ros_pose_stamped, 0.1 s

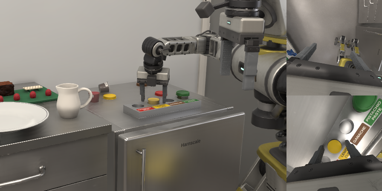R 268 -439 47, -10 -25 -96, -93 38 0, 68. L 271 299 310, 0 0 -100, 0 -100 0, 110. Base. Camera 631 1137 516, -19 -94 -27, -98 19 3
right_pose: {position: {x: 0.2684, y: -0.4394, z: 0.0475}, orientation: {x: 0.553, y: -0.821, z: 0.078, w: 0.114}}
right_gripper: {position: 0.0685}
left_pose: {position: {x: 0.2712, y: 0.2992, z: 0.3095}, orientation: {x: 1.000, y: 0.000, z: 0.000, w: 0.000}}
left_gripper: {position: 0.1100}
base: {forward: 0.0000, left: 0.0000, turn_left: 0.000}

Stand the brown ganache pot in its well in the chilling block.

right_pose: {position: {x: 0.2684, y: -0.4395, z: 0.0510}, orientation: {x: 0.553, y: -0.822, z: 0.077, w: 0.114}}
base: {forward: -0.0001, left: 0.0000, turn_left: 0.000}
